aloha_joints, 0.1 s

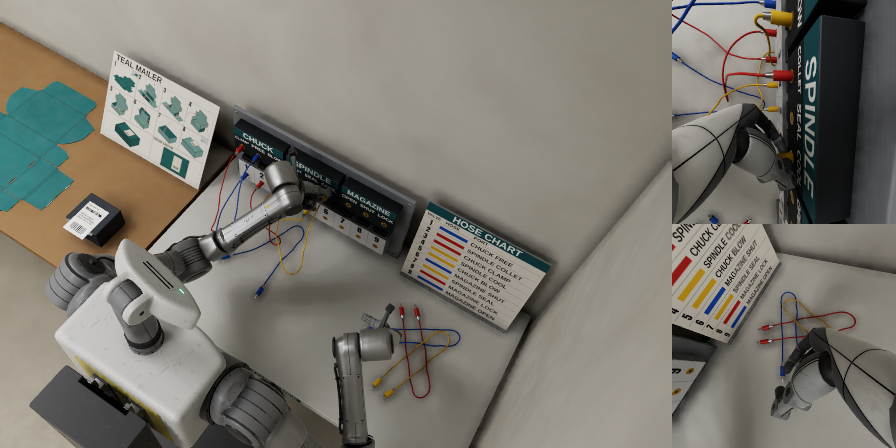R joints 1 40 -11 136 32 -90 130, 519 -303 137, 42 67 -61, 29 -73 -62, 12, tips 16 31 122, 18 71 124, 7 47 80, -11 43 72. L joints 43 1 -19 90 17 -97 162, 752 6 202, 63 -65 -42, 10 -47 88, 1, tips 17 -37 121, 20 -60 122, 7 -48 68, -11 -47 60. Torso joints 775. Base. Camera -201 -482 1715, 49 23 -84, 53 -84 8
[0.758, 0.020, -0.334, 1.578, 0.291, -1.686, 2.828, 0.01, 0.017, -0.037, 0.121, 0.020, -0.060, 0.122, 0.007, -0.048, 0.068, -0.011, -0.047, 0.060, 0.019, 0.701, -0.190, 2.371, 0.550, -1.579, 2.264, 0.11, 0.016, 0.031, 0.122, 0.018, 0.071, 0.124, 0.007, 0.047, 0.080, -0.011, 0.043, 0.072, 0.775, 0.000, 0.000, 0.000]

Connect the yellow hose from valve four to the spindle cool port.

[0.763, 0.031, -0.346, 1.577, 0.305, -1.683, 2.841, 0.02, 0.018, -0.036, 0.121, 0.020, -0.061, 0.122, 0.007, -0.048, 0.068, -0.011, -0.046, 0.060, 0.030, 0.731, -0.251, 2.307, 0.427, -1.502, 2.172, 0.11, 0.016, 0.031, 0.122, 0.017, 0.071, 0.124, 0.007, 0.047, 0.080, -0.011, 0.043, 0.071, 0.775, 0.000, 0.000, 0.000]
